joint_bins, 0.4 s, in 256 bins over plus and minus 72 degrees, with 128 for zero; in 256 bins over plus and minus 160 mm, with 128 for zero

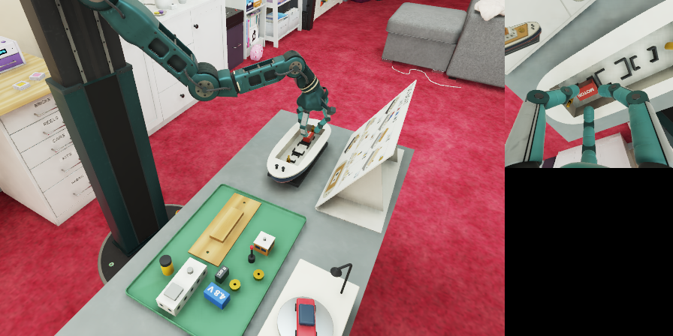R joints -50 34 72 -6 -65 -170, 446 416 877, 1 2 -100, -76 -65 -2, 36, tips 0 -26 152, 22 13 152, -24 14 152. Torso joints 700. Base. Camera 902 -425 1516, -48 58 -66, 76 65 1

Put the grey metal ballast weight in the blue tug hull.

128 125 133 127 128 129 68 128 126 128 129 129 128 127 129 128 128 128 128 128
